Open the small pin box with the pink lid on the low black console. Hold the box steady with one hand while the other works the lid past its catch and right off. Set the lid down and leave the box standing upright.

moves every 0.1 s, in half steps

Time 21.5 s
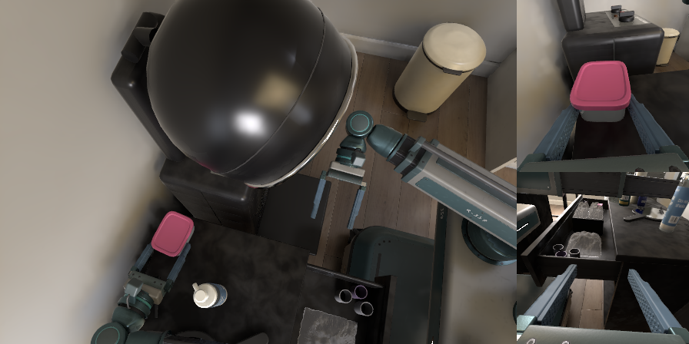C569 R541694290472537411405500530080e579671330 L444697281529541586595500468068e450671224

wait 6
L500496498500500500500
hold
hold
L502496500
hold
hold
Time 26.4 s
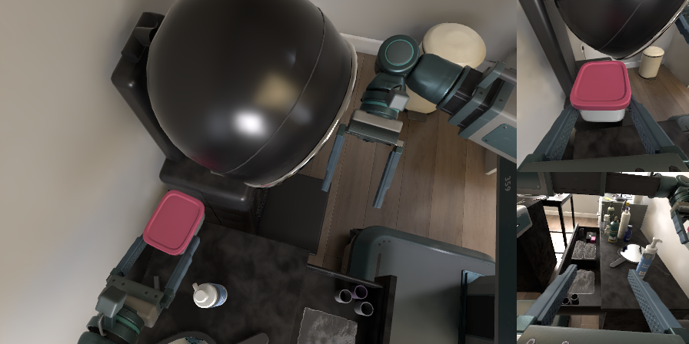C569 R537633287469537413406500534080e577609328 L465637274529544585594500467068e471609219

R478498487500506500500 L603504466
R478498489500506500500 L603504468496502500500
R480498489500506500500 L605504470
R480498489500506502500 L603504470498502502500
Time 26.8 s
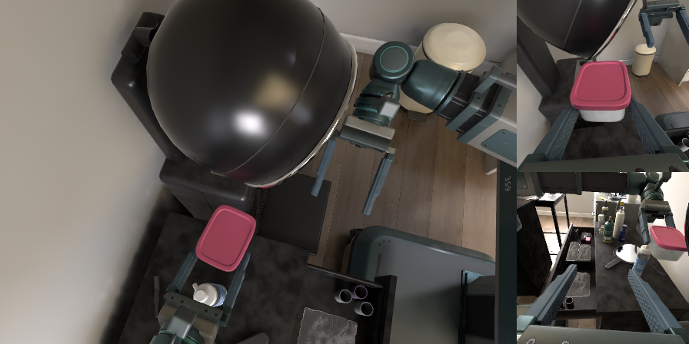C569 R532633285465538414407501538080e575609325 L486638268530546584594500466068e492609213

R480498487500506502500 L605504472498502502500
R480498487500506500500 L601502476
R482498489500506500500 L589500481498502500500
R484496491500506500500 L577500485
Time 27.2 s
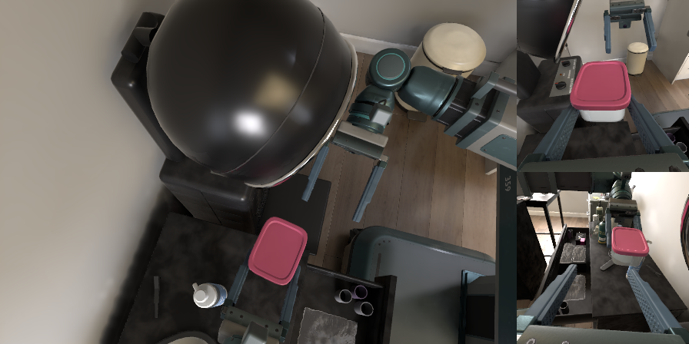C569 R528633283461538416409500542080e573609323 L507639263530547583594500466068e512609210

R486496493 L556500488
R492496496500504500500 L538500491500502500500
R496498498 L520498495
L508498498
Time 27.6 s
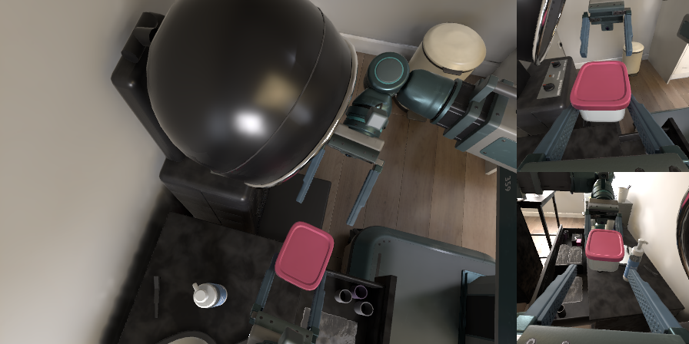C569 R525633281459537417410500544080e573609321 L516640261531548582594500465068e521609208

hold
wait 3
R502496500
hold
R504496500500500502500
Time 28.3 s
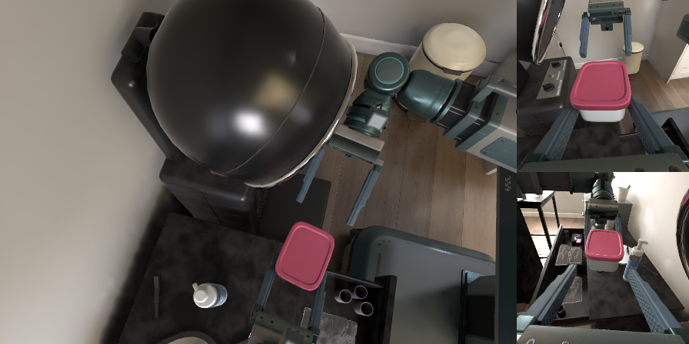C569 R525633282459537417410500544080e573609321 L516640261531548582594500465068e520609208

hold
R502498498
R500498496
R494496488498500500500
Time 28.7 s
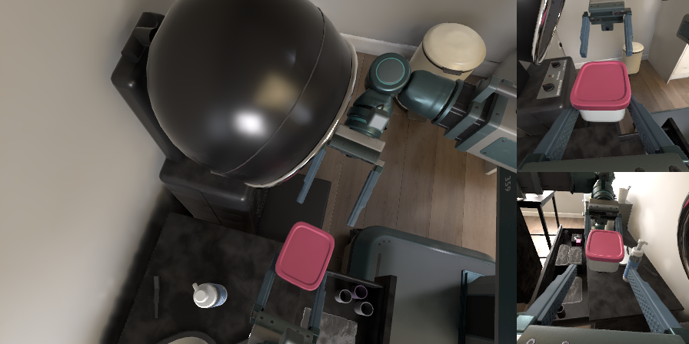C569 R525633281459537417410500544080e573609321 L516640261531548582594500465068e520609208

R487494478
R481492465498500502500
R480492457498500502500
R478492453496500502500
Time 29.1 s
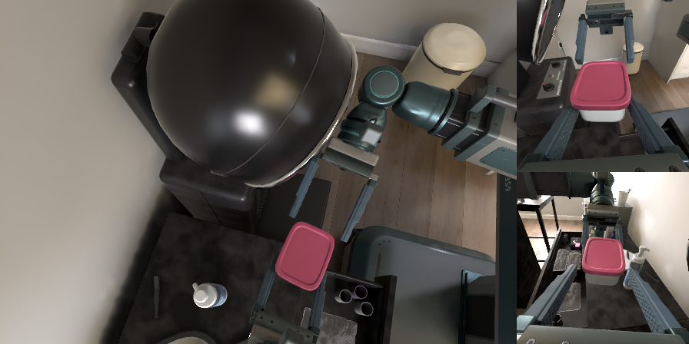C569 R521632274459535416410500544080e571609317 L516640261531548582594500465068e520609208

R478492453
R480494455
R480492455
R481492461498500500500
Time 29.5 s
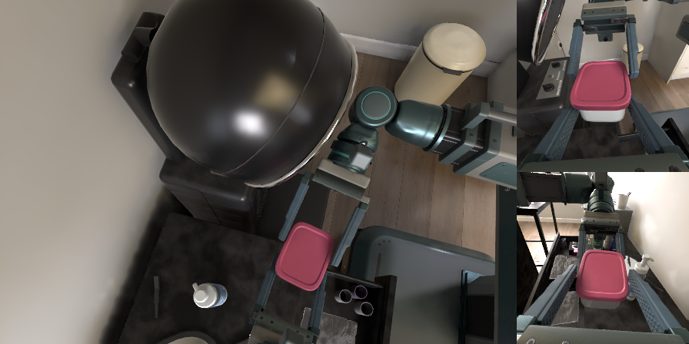C569 R517631264458534416410500544080e567610310 L516640261531548582594500465068e520610208

R485494467
R491494476
R495496484500500502500
R498496492
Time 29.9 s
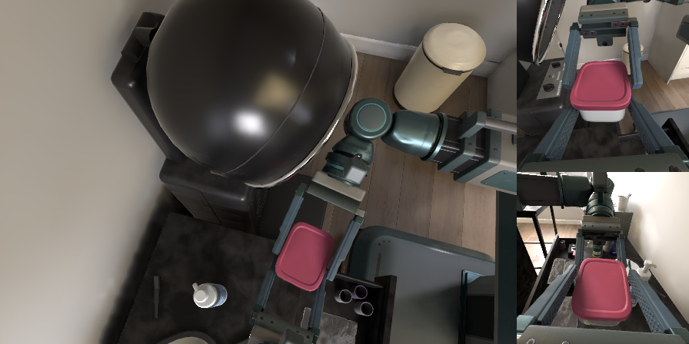C569 R514631260458533415410500544080e565610306 L516640261531547582594500465068e520610208

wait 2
R502496500500500500460
R502496500500500500460
R502498500500500500460
R502498500
hold
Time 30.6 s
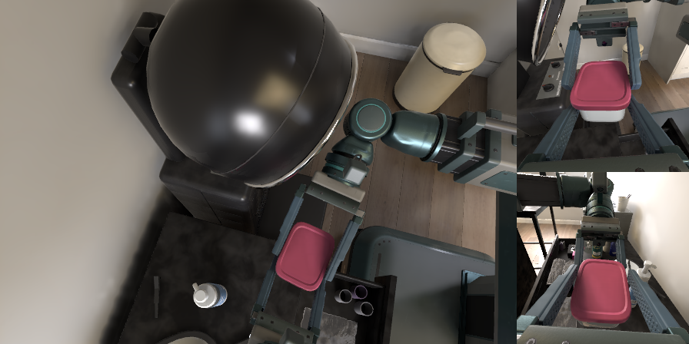C569 R514631260458533415410500544077e565610306 L516640261531548582594500465068e520610208

R502498500500500500490
R502498500500500500490
R502498500500500500490
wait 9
R502494500
R504490500498500502500
R504484500496500502500
R502480500492500504500
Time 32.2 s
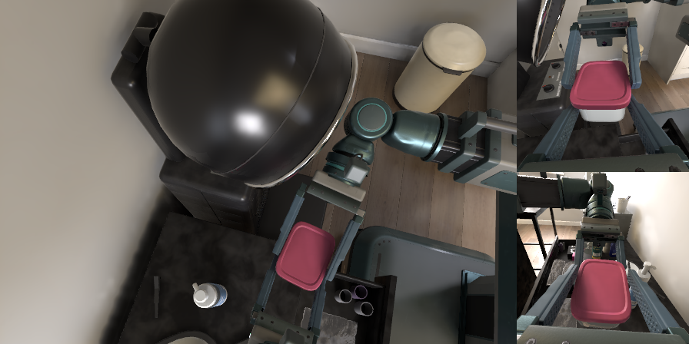C569 R515629260458531415410500544077e565610306 L516640261531548582594500465068e520610208

R502474500490500504500
R502476502492500504500
R502478502492500506500
R502478502494500504500
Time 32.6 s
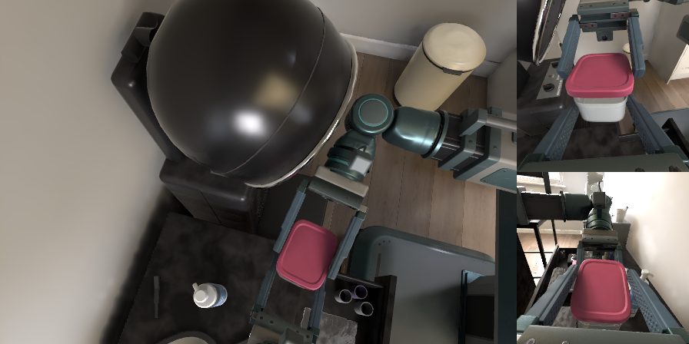C569 R515625260457524413410500544077e565610307 L515640261531548582594500465068e520610208

R502486500496500502500
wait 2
R502496500
R502496498 L498498500
R502498492 L476496507
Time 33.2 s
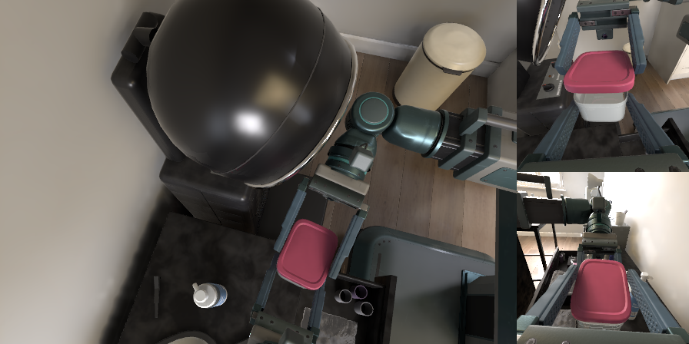C569 R515624260457523413410500544077e566610307 L515640261531548582594500465068e520610208

R501498484 L451494514
R499502482502502500500 L425494519502500500500
R495504482502504500500 L411492523504498500500
R491508486504506498500 L407490525
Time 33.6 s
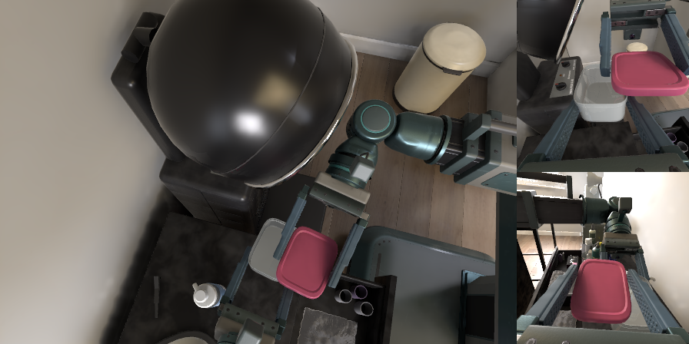C569 R514625257456524414411500546077e566610304 L501639265531547583594500465068e506610211

R488510490504506496500 L405490527504498498500
R488512494506506496500 L405490527
R488514496506506496500 L407492525502498498500
R488514498508508496500 L407490525504498500500
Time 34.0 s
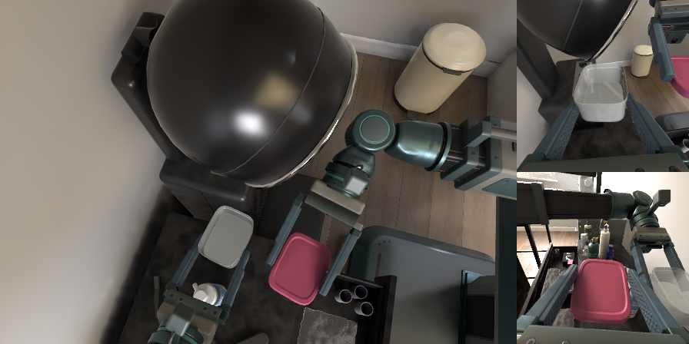C569 R511628255453529417413500549077e565610301 L481638270531545584594499466068e486610215

R488514500508508496500 L407490527504498500500
R488512502506508496500 L405490527504498500500
R488512502506506496500 L409492525
R490510502506504496500 L421492521502498498500
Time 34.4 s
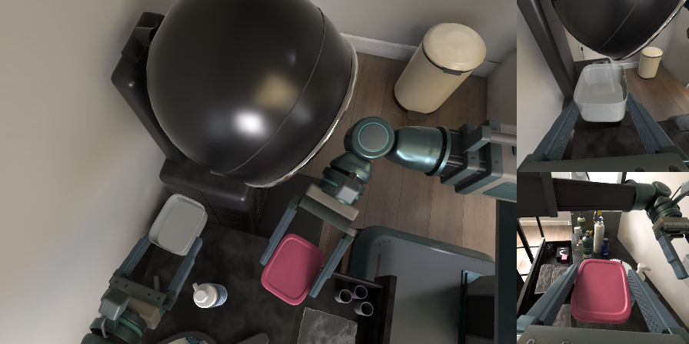C569 R508631255449534421416500554077e564610300 L461637275530543585594500467068e466610219

R490508504 L435492518
R490504504504500498500 L453492514502498500500
R492502504 L470492509
L486494505
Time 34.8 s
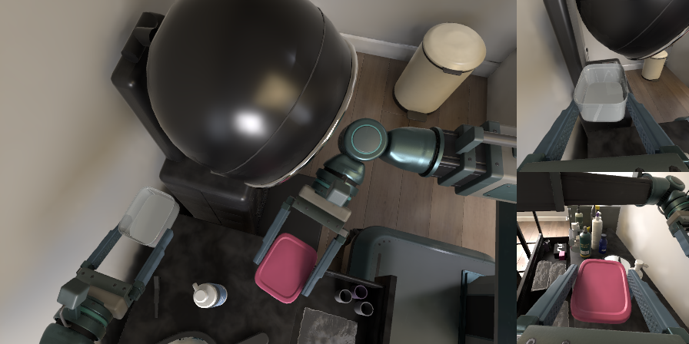C569 R506633255449537422416500554077e562610299 L450636278530541586595500467068e456610222

hold
L502496500
L502496498
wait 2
R502500500 L502498500
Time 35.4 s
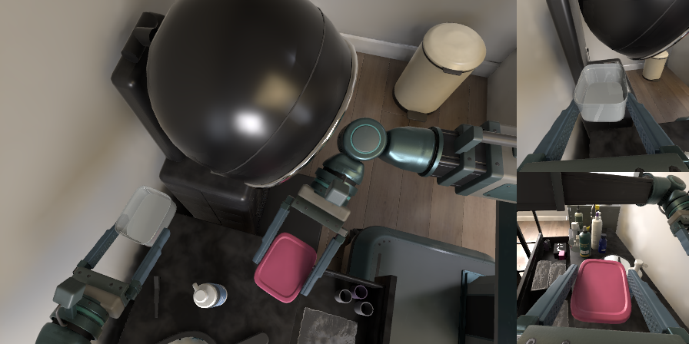C569 R506633256449537422416500554077e562610300 L449636279530541586595500468068e455610222

R502506500e498508500 L502504500e498508500
R502516500e498520500 L502514500e498520500
R500526500e498532500 L502526500e498532500
R500536500e498538500 L502536500e498538500
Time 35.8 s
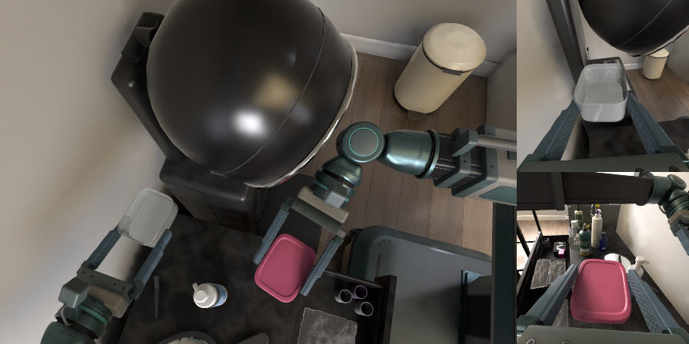C569 R506636256449537422416500554077e562613300 L449639279530541586595500468068e455613222

R502544500e498542500 L502544500e498542502
R502552500e498546498 L500550500e498546502
R502554498e498546498 L500552500e498546502
R502552498e498546498 L502550500e498546502
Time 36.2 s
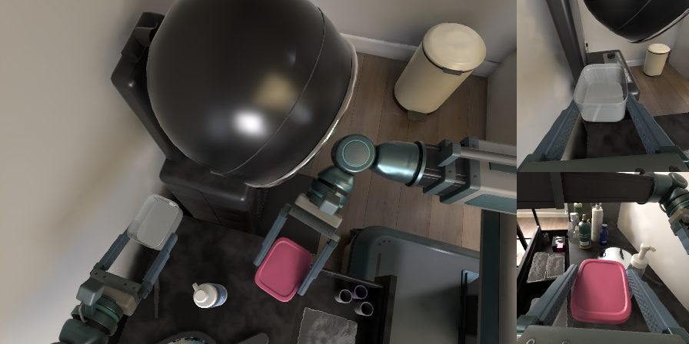C569 R506647256450538422416500554077e562623299 L449650279529542586595500468068e455623222

R502550500e498546500 L502550500e500546502
R502548500e498546502 L502548500e498546500
R502548500e498546502 L502546500e498546500
R502550500e498546500 L502548498e500546500
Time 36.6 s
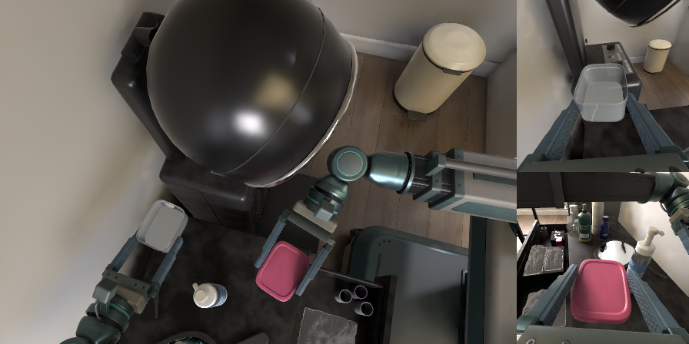C569 R506657256450538422416500554077e562633299 L449660279529543585595500468068e455633222

R502550500e498546500 L502548498e498546500
R502550500e498546500 L502548500e498546500
R502548500e498546500 L502548500e498546502
R500548500e498546502 L500548500e498546500
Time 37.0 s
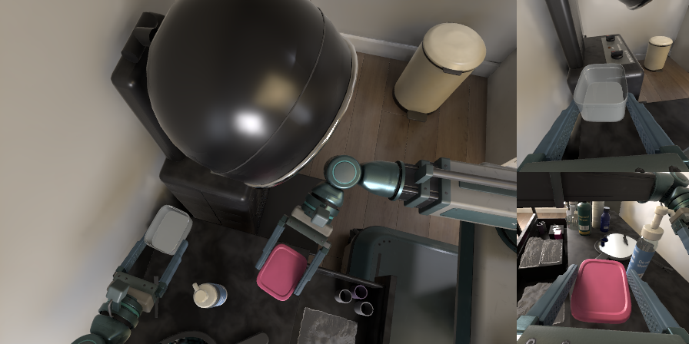C569 R506667256450538422416500554077e562643299 L449670279529543585595500468068e455643222

R500546500e498546502 L500544500e498546500
R502548500e498546500 L502546500e498546500
R502550500e498546500 L502548500e500546500
R502548500e498546500 L502548500e498546500
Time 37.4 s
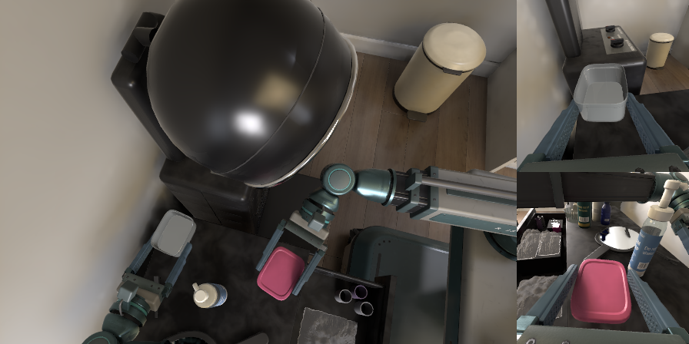C569 R506677256450538422416500554077e562653299 L449680279529543585595500468068e455653222

R500546500e498546500 L500546500e498546500
R502548500e498546500 L502548500e498546500
R502548500e498546500 L502546498e498546500
R502546500e498546500 L502544500e498546500
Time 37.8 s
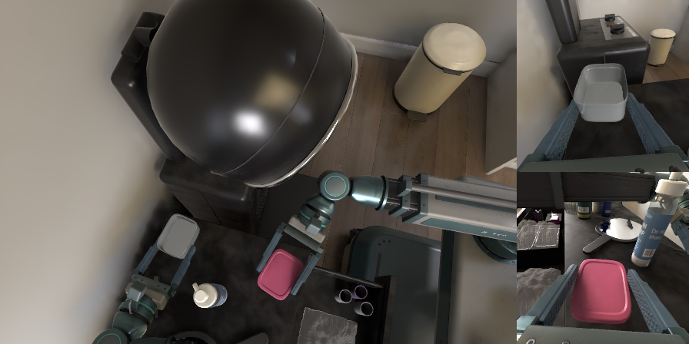C569 R506687256450538422416500554077e562663299 L449690279529543585595500468068e455663222

R500540500e498546502 L500538500e496546498
R500530500e500538502 L500528500e496538498
R502518500e500524502 L502516498e498524498
Re500510502 L502504500e500510500
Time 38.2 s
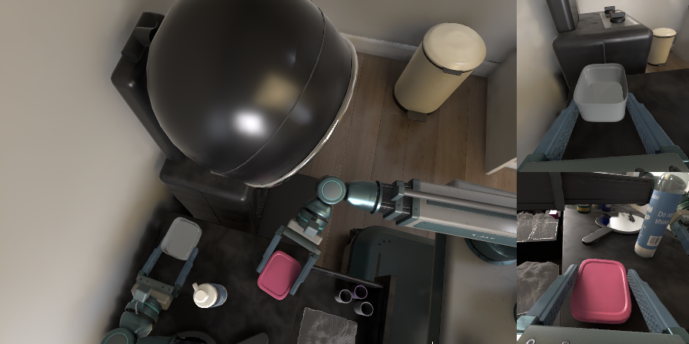C569 R506694256450537422416500554077e562671300 L449697279530541586595500468068e455671222

hold
hold
hold
R500502500502500500506
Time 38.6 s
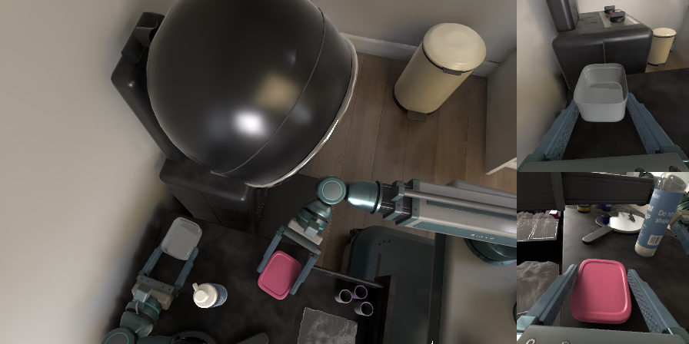C569 R506694256449537422416500554077e562671300 L449697279530541586595500468068e455671222

R500506500504500498500
R502508500504500496500
R502508500504500496500
R502506500
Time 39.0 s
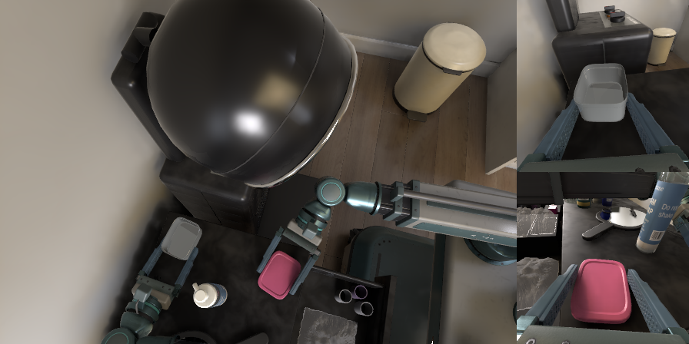C569 R506696256450540423416500554077e561671299 L449697279530541586595500468068e455671222

R500504500
R500500500502500500500
hold
R502498500
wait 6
R500498500500500500510 L502498500500500500512
hold
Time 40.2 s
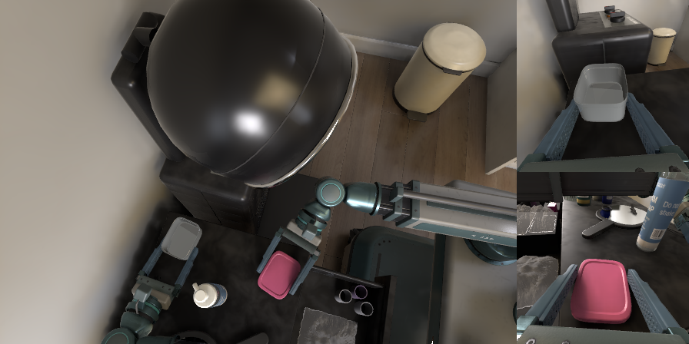C569 R506697256450541424416500554077e561671299 L449697279530541586595500468068e455671222

hold
hold
hold
hold
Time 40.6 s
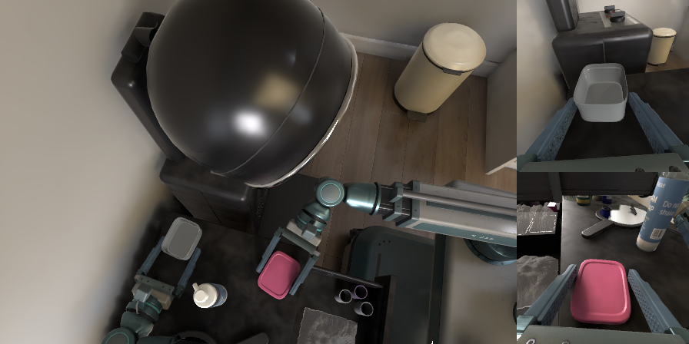C569 R506697256450541424416500554080e561671299 L449697279530541586595500468080e455671222

R502492500498500502500 L500492498502500500500
R502486500494500504500 L498486494506500498500
R504474504490500506500 L497476486510500496500
R508462510486498509500 L495464480516500495500
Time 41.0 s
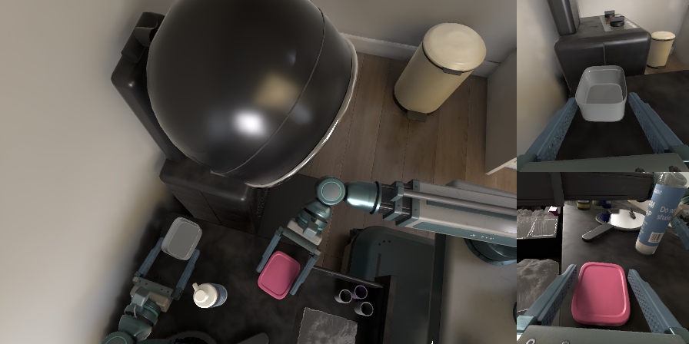C569 R506694256450537422416500554080e562671300 L449695277530538588595500468080e454671220

R511448520480498513500 L491450474522500493500
R517438531477498515500 L489438468526500491500
R521434539475498517500 L487432464528500489500
R523432539475498517500 L489430464530502489500
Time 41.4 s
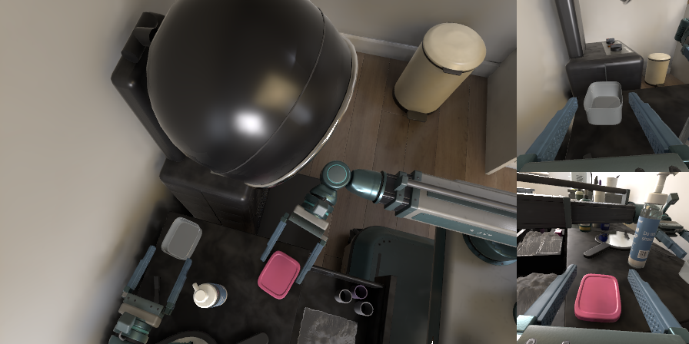C569 R509683262448520417415500553080e565671307 L447684271532520593595500468080e451671212

R521436537475498515500 L489432466528500491500
R517446531480498513500 L491444472524500493500
R513462520486500509500 L495460480516500495500
R506480508
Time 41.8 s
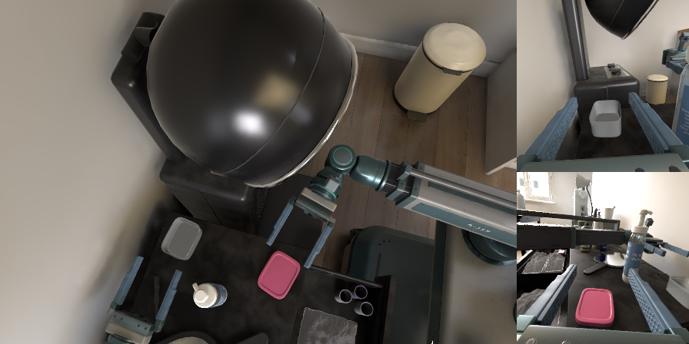C569 R512673268448503415415500552080e568671313 L444673265533503594595500467080e448671205

hold
R500498500 L502496500
R502498500
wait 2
L502496502
